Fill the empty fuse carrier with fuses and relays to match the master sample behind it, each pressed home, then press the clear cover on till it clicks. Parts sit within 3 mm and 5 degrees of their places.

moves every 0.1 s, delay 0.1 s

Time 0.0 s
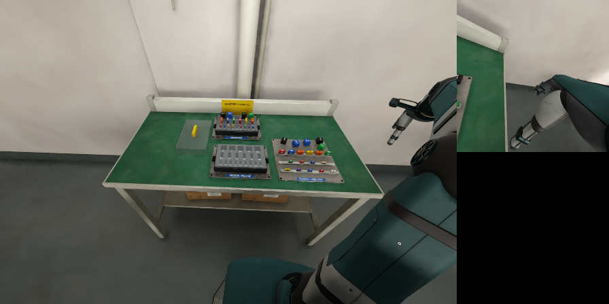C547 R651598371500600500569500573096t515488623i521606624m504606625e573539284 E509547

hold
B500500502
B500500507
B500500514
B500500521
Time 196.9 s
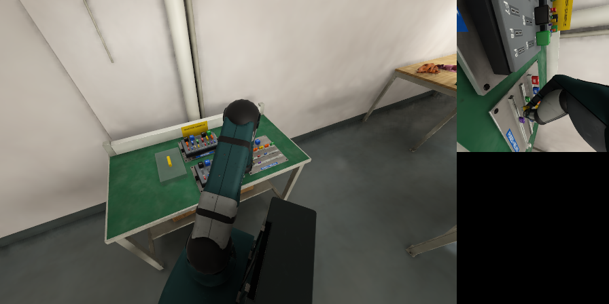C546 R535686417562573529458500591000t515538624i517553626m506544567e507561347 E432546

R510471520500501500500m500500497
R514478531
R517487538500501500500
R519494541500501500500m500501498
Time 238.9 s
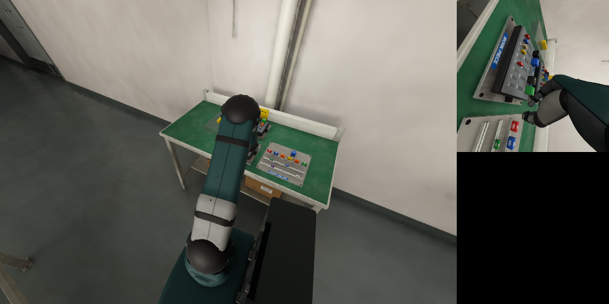C546 R540674432559577524461501592005t515532624i516561625m506544574e506559347 E432546

B572495418
B572495419
B571495420
B570495422
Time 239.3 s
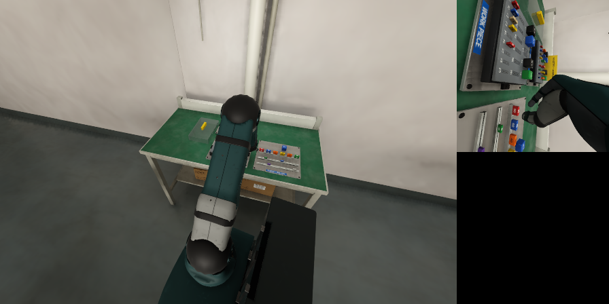C546 R540674432559577524461501592005t515532624i516561625m506544574e506559347 E432546

B568495424
B566495426
B564495429
B561496433
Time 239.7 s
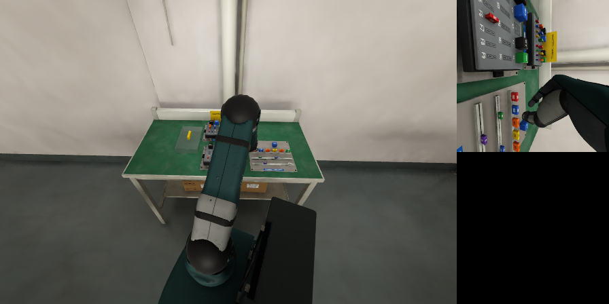C546 R540674432559577524461501592005t515532624i516561625m506544574e506559346 E432546

B557496438
B554496441
B550497445
B545497451
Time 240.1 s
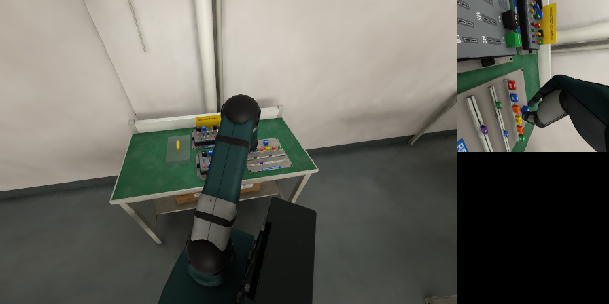C546 R540674432559577524461501592005t515532624i516561625m506544574e506559346 E432546

B541497455
R501500500 B536498461
B531498469
R500500500 B526499475
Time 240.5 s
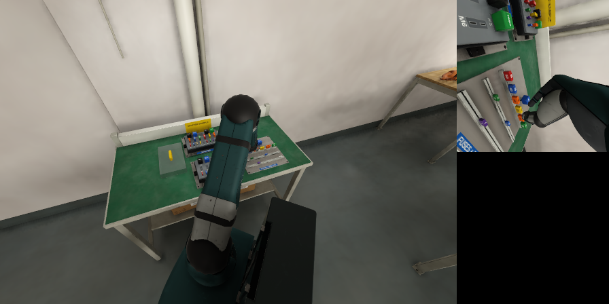C546 R540674432559577524461501592005t515532624i516561625m506544574e507559345 E432546

B520499481
B514499486
R500500500 B509499491
hold
